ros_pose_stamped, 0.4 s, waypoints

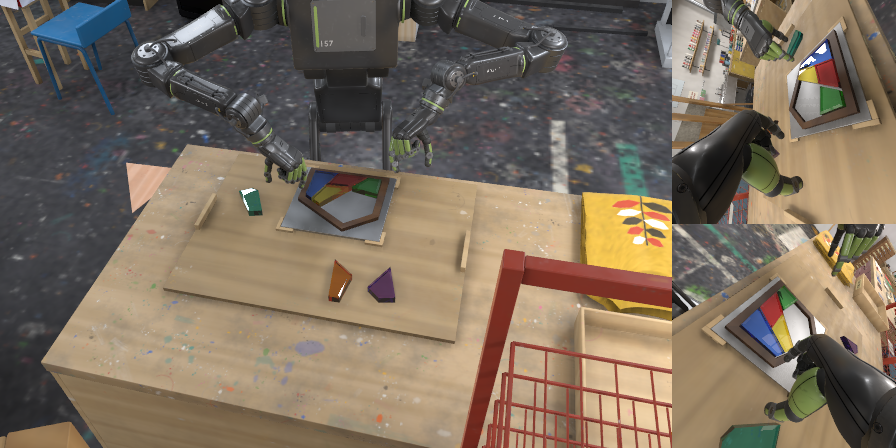R 407 -151 82, 5 -14 -99, 14 98 -14, 46, tips 15 5 124, 15 88 125, 6 44 74, -10 40 66, -22 39 59. L 425 163 144, 43 11 -90, -26 97 0, 42, tips 15 -8 125, 15 -86 125, 6 -44 74, -10 -40 66, -21 -39 59. Base. Camera 1580 54 1111, -70 -5 -71, -3 100 -4
right_pose: {position: {x: 0.4072, y: -0.1507, z: 0.0820}, orientation: {x: 0.068, y: 0.995, z: -0.070, w: 0.028}}
right_gripper: {position: 0.0460}
right_thumb: {thumb_x: 0.0146, thumb_y: 0.0050, thumb_z: 0.1243}
right_index: {index_x: 0.0148, index_y: 0.0882, index_z: 0.1252}
right_middle: {middle_x: 0.0063, middle_y: 0.0437, middle_z: 0.0740}
right_ring: {ring_x: -0.0100, ring_y: 0.0404, ring_z: 0.0658}
right_little: {little_x: -0.0216, little_y: 0.0389, little_z: 0.0592}
left_pose: {position: {x: 0.4245, y: 0.1635, z: 0.1438}, orientation: {x: -0.128, y: 0.966, z: 0.030, w: 0.224}}
left_gripper: {position: 0.0423}
left_thumb: {thumb_x: 0.0147, thumb_y: -0.0076, thumb_z: 0.1246}
left_index: {index_x: 0.0147, index_y: -0.0863, index_z: 0.1252}
left_middle: {middle_x: 0.0064, middle_y: -0.0435, middle_z: 0.0739}
left_ring: {ring_x: -0.0098, ring_y: -0.0400, ring_z: 0.0660}
left_little: {little_x: -0.0211, little_y: -0.0394, little_z: 0.0591}
base: {forward: 0.0000, left: 0.0000, turn_left: 0.000}

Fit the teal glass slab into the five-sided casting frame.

right_pose: {position: {x: 0.4136, y: -0.2228, z: 0.0747}, orientation: {x: -0.104, y: 0.978, z: 0.004, w: 0.179}}
right_gripper: {position: 0.0459}
right_thumb: {thumb_x: 0.0146, thumb_y: 0.0051, thumb_z: 0.1243}
right_index: {index_x: 0.0149, index_y: 0.0884, index_z: 0.1252}
right_middle: {middle_x: 0.0063, middle_y: 0.0437, middle_z: 0.0736}
right_ring: {ring_x: -0.0101, ring_y: 0.0398, ring_z: 0.0654}
right_little: {little_x: -0.0214, little_y: 0.0388, little_z: 0.0592}
left_pose: {position: {x: 0.4243, y: 0.1629, z: 0.1440}, orientation: {x: -0.128, y: 0.966, z: 0.030, w: 0.224}}
left_gripper: {position: 0.0427}
left_thumb: {thumb_x: 0.0147, thumb_y: -0.0073, thumb_z: 0.1246}
left_index: {index_x: 0.0147, index_y: -0.0865, index_z: 0.1253}
left_middle: {middle_x: 0.0064, middle_y: -0.0438, middle_z: 0.0733}
left_ring: {ring_x: -0.0099, ring_y: -0.0400, ring_z: 0.0657}
left_little: {little_x: -0.0214, little_y: -0.0395, little_z: 0.0586}
base: {forward: 0.0000, left: 0.0003, turn_left: 0.000}
